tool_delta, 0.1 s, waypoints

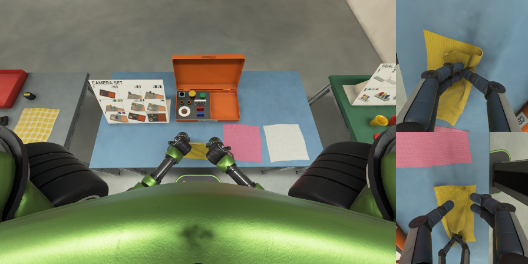R 87 880 215, 0 100 -3, -7 -3 -100, 30, tips 0 -24 145, 12 23 146, -12 23 146. L -86 933 265, 0 100 -2, -11 2 99, 0, tips 0 7 144, 12 -5 145, -12 -6 145. Base. Head 0 69. Camera 953, 0 93 36, 100 0 0

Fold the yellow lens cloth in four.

R499500501500500500501t500500500i500500500m500500500 L496505490498500499500t500496498i500503499m500503499 B500500500 E500499
